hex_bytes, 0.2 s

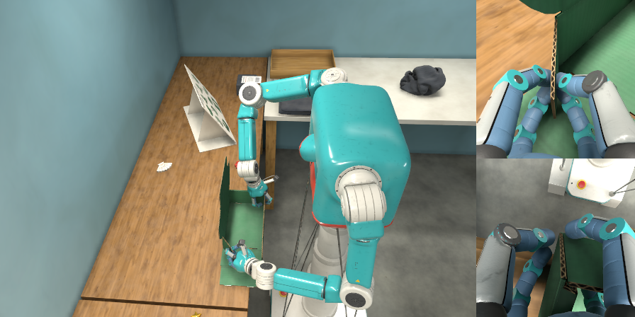R 58 1268 1125, 28 96 6, -57 22 -79, 16, tips 0 -10 119, 21 0 120, 0 19 118, -15 0 120. L -75 1241 855, -58 37 73, 42 -62 66, 0, tips 0 5 121, 9 0 121, 0 -8 122, -7 0 122. Base. Camera 2102, -3 67 74, 100 4 0

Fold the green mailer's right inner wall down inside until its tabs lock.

8117E57B27C886F7CEC9B8007D783384C80083480086F83B7E9800833800800800800800800FFF800800800800800800800800800800800800800800800
